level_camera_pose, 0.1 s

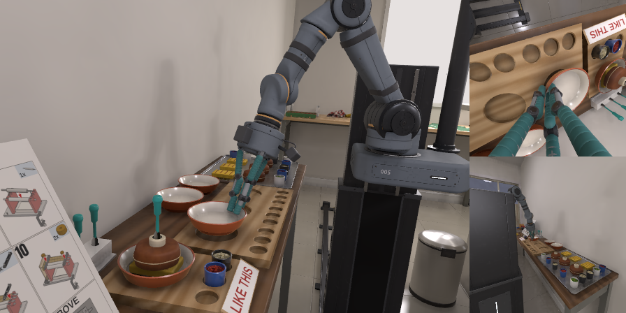R 20 297 769, -29 92 -26, 23 -20 -95, 10. Base. Camera 359, 1 22 98, 100 -5 0
R505574442471592474523480405010 B500500500

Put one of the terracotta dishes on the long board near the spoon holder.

R505576442470591473523479405000
